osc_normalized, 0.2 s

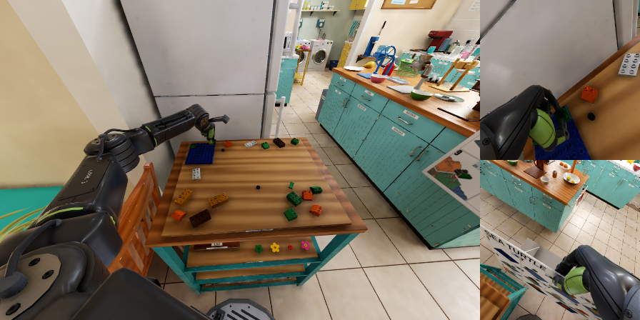R 479 -500 1288, 7 41 -91, 54 -78 -32, 0, tips 16 40 124, 21 53 126, 5 53 125, -12 52 121, -27 50 109. L 654 426 896, 2 -1 -100, -92 -40 -1, 8, tips 18 -30 107, 18 -62 108, 6 -44 68, -10 -42 60, -22 -40 54. Base. Head 24 41. Camera 101 33 1360, 69 30 -66, 40 -92 0

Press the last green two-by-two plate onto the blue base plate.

[0.000, 0.000, 0.000, 0.000, 0.000, 0.000, 0.99, 0.000, 0.000, 0.000, 0.000, 0.000, 0.000, 0.003, 0.006, 0.001, 0.000, 0.000, 0.000, 0.000, 0.000, 0.000, 0.010, 0.064, -0.050, -0.007, 0.007, 0.024, 0.92, 0.000, 0.000, 0.000, 0.000, 0.000, 0.000, 0.000, 0.000, 0.000, 0.000, 0.000, 0.000, 0.000, 0.000, 0.000, 0.000, 0.000, 0.000, 0.000, 0.000]
